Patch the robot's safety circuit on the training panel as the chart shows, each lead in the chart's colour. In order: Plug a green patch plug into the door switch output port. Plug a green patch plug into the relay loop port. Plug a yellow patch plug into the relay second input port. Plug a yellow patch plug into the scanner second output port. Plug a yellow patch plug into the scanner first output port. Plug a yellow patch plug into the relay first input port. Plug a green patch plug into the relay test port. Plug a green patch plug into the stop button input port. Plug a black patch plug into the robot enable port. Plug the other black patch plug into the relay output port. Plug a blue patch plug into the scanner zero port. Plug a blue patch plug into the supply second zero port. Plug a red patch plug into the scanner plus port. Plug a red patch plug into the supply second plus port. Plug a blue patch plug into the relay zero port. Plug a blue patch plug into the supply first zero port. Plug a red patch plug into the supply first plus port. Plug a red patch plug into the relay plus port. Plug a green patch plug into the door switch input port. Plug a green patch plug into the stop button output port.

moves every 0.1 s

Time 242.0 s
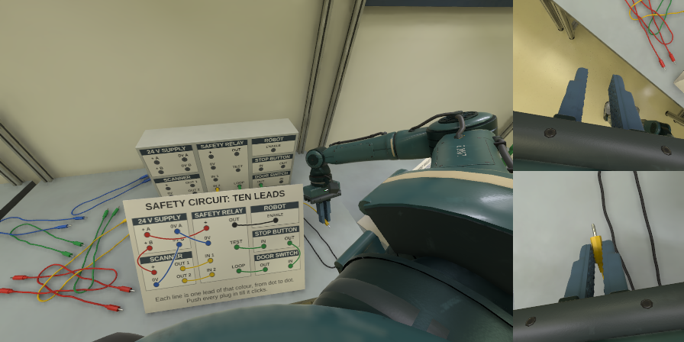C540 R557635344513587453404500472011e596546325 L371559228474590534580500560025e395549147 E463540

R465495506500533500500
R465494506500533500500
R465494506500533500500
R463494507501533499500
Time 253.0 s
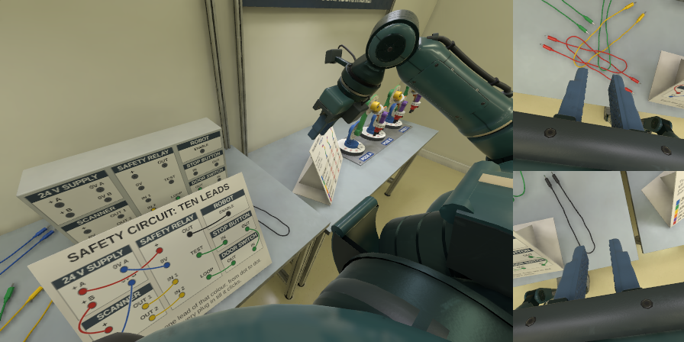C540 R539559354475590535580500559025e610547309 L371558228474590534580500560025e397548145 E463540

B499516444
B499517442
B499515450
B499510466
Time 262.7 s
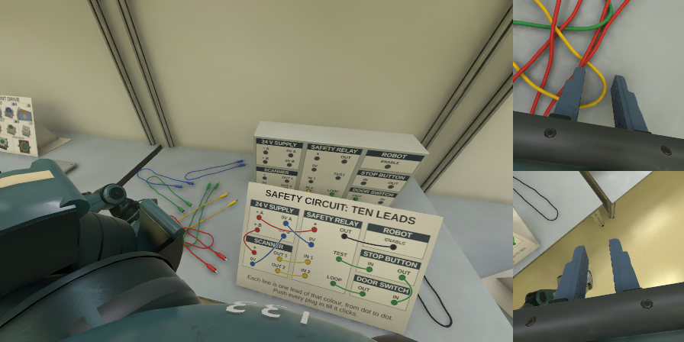C540 R632559228526590534579500439025e608547145 L426646330547588491480500402030e387570267 E537540

hold
hold
hold
hold
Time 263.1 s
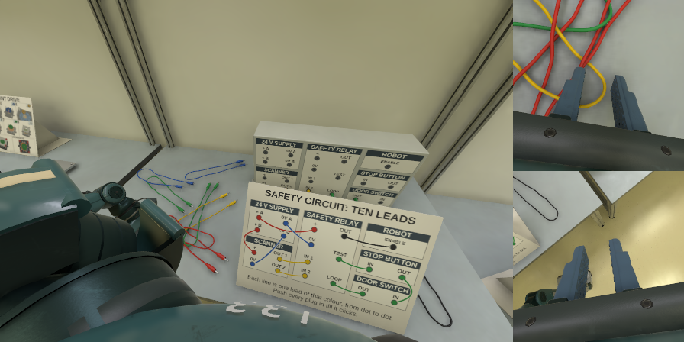C540 R632559228526590534579500439025e608547145 L426645330547588491480500402030e386569267 E537540

L500499500500500500486
L499499498
L498500496
L497500495
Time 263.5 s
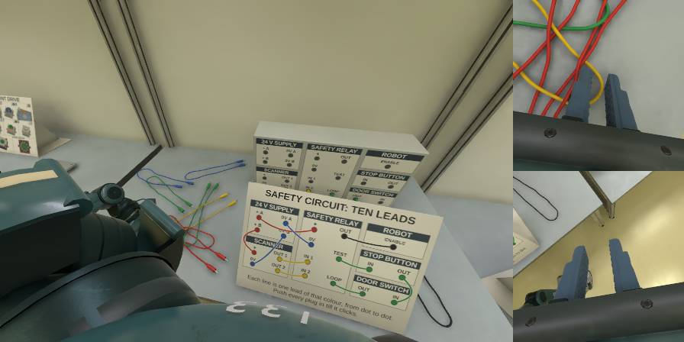C540 R632559228526590534579500439025e608547145 L425645329547588491480500402016e386569266 E537540

L498500495500499500500
L499502496
L500504499
L500505500
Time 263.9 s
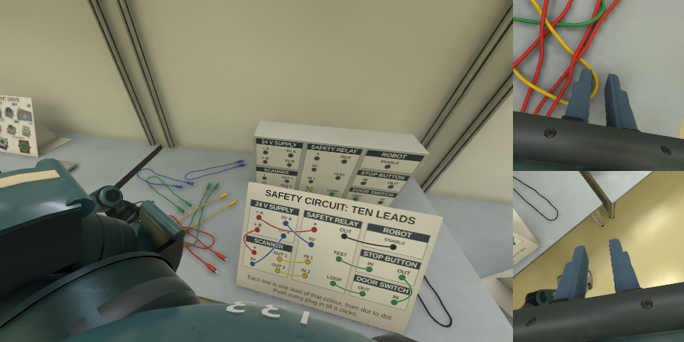C540 R632559228526590534579500439025e608547146 L425646328547588491481500402016e386569265 E537540

L500505500
L500505500
L500505500
L500505500
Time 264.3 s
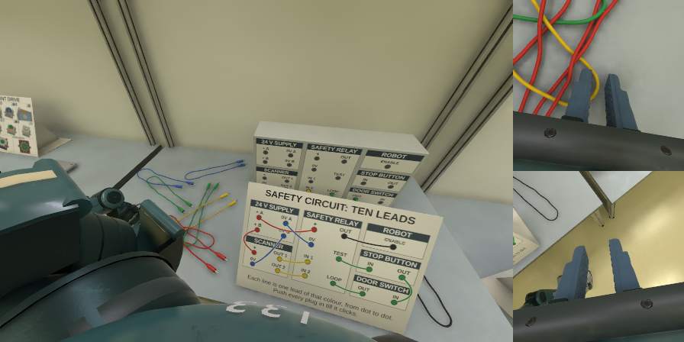C540 R632559228526590534579500439025e608547146 L425648328547588491481500402016e386570266 E537540

L500500500
hold
hold
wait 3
L500500500500500500484
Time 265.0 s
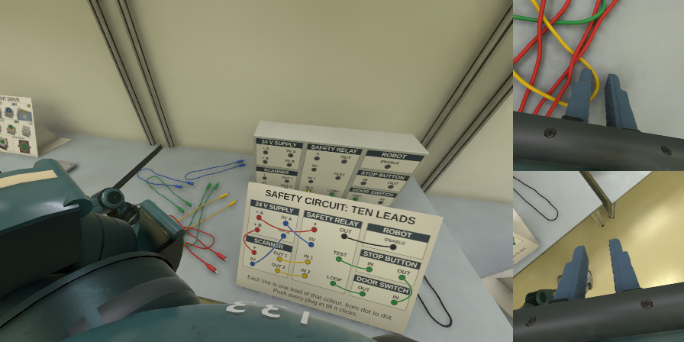C540 R632559228526590534579500439025e608547145 L425647328547588491481500402016e386569266 E537540

hold
hold
hold
hold
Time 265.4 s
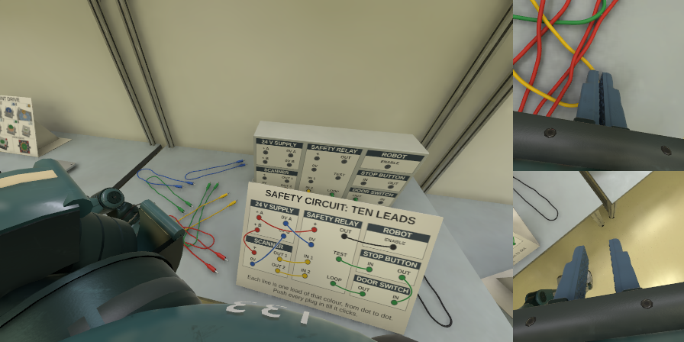C540 R632559228526590534579500439025e608547145 L425647328547588491481500402002e386569265 E537540

hold
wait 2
L498499498
L495498496
L491496492
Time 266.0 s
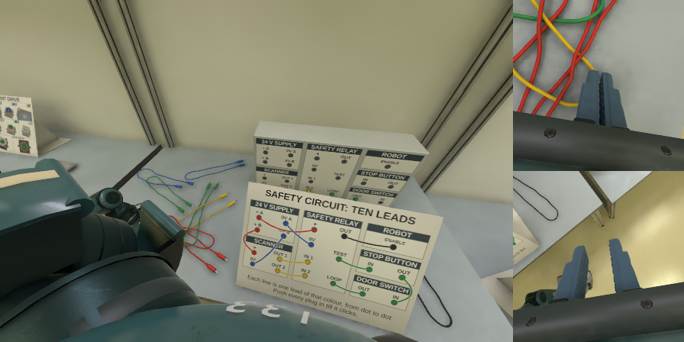C540 R632559228526590534579500439025e608547145 L424647327547588491481500402002e386569264 E537540

L487493488e496487490
L484490485499500499500e494480490
L484486486e494476490
L486479488e494471492
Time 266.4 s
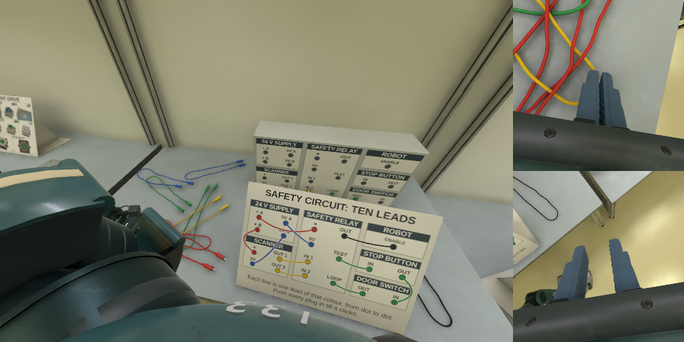C540 R632559228526590534579500439025e608547146 L418643321548587490481500402002e384562260 E537540

L490472491500500499500e494466495
L493466494500500498500e495463498
L496462497499500497500e497468496
L499459500499500497500
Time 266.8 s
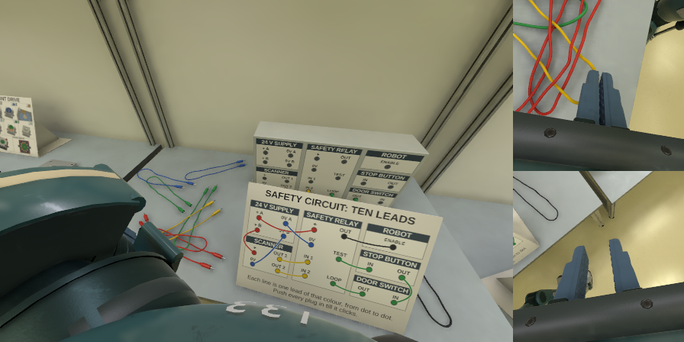C540 R632559228526590534579500439025e608547145 L414629319549586490481500402002e382547258 E537540

L500458502499500497500
L503457505499500497500
L505457508499501497500
L508457511499501497500
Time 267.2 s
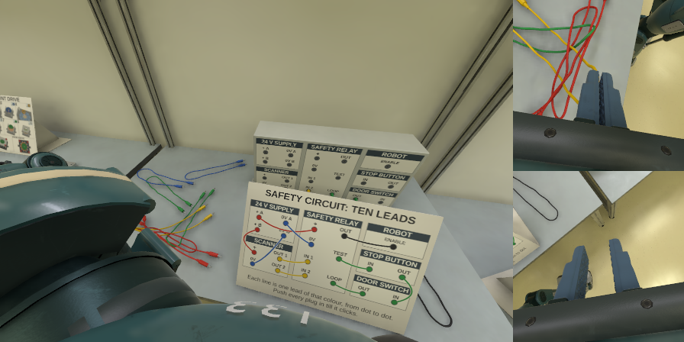C540 R632558228526590534579500439025e608547146 L416610321553584489481500402002e382541256 E537540

L509457513499500496500
L510457514499500496500
L509457515499500496500
L510457515500500497500
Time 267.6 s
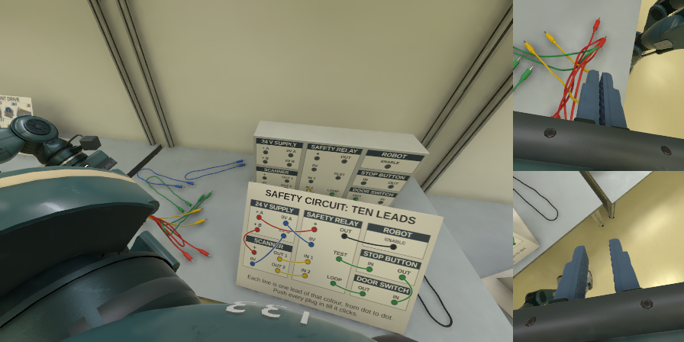C540 R632558228526590534579500439025e608547146 L420591327557581488481499402002e382537259 E537540

L513458515500500497500
L516460516499500497500
L518462518499500497500
L521464520500500497500
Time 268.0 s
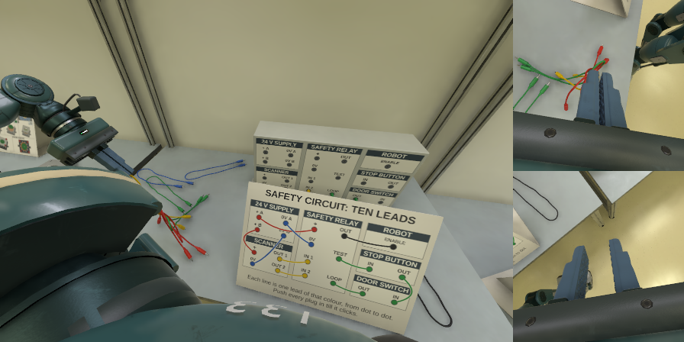C540 R632558228526590534579500439025e608547146 L426574334560579488480499402002e382535267 E537540

L522465520500500498500
L523465520500500498500
L523465520500500498500
L521468519499500498500
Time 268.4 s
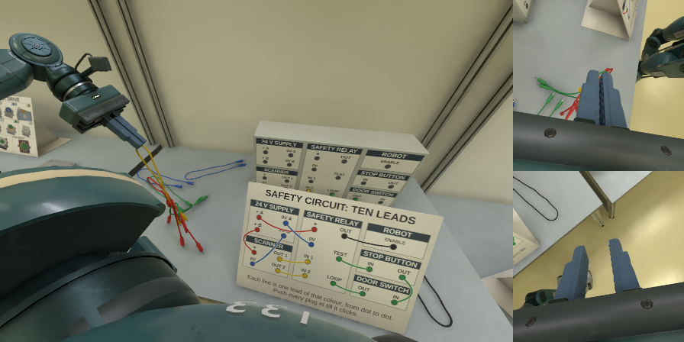C540 R632558228526590534579500439025e608547146 L436559343562578488480500402002e383533279 E537540

L518473516499500498500
L513480511
L508488507
L503494503
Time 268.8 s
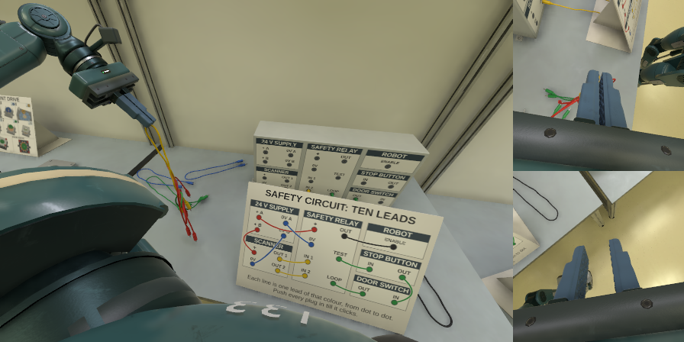C540 R632558228526590534579500439025e608547145 L442550348563576487480499402002e385533288 E537540

hold
hold
L500500500
hold
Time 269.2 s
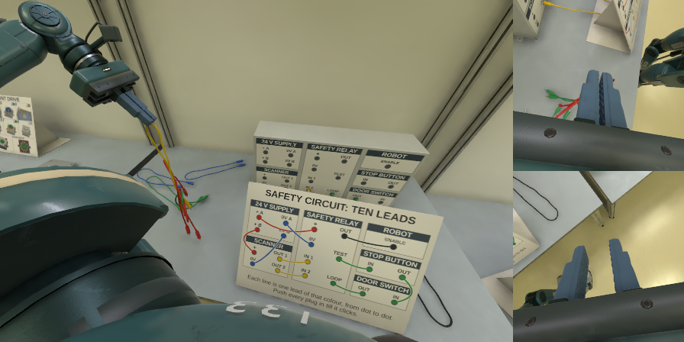C540 R632558228526590534579500439025e608547146 L442550349563576487480499402002e385533289 E537540

hold
hold
hold
hold
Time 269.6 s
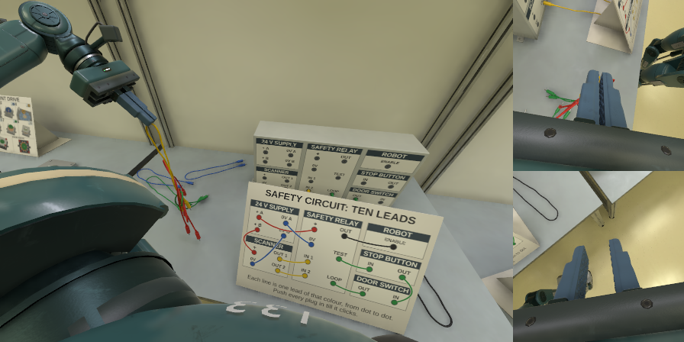C540 R632558228526590534579500439025e608547146 L442550349563576487480499402002e385533289 E537540

hold
hold
hold
hold
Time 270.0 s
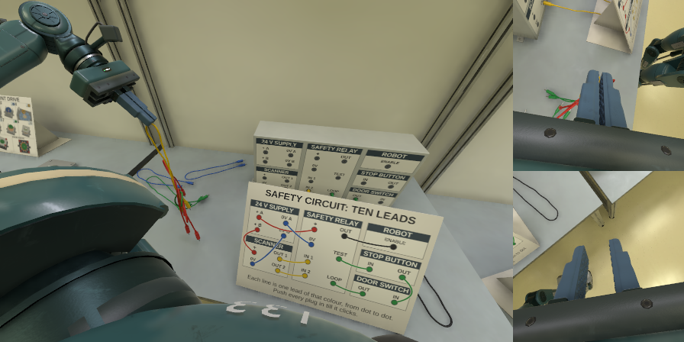C540 R632558228526590534579500439025e608547146 L442550349563576487480499402002e385533289 E537540

hold
hold
L501500500 B500501500
L503500499 B499502500
L504500499 B498503500
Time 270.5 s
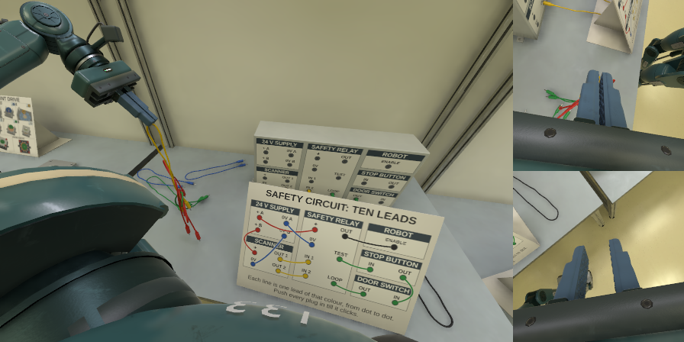C540 R632559228526590534579500439025e608547145 L443550348563576487480499402002e385533289 E537540

L504499499 B498504500
L505499499 B498505500
L506500499 B497506500
L507500499 B496507500
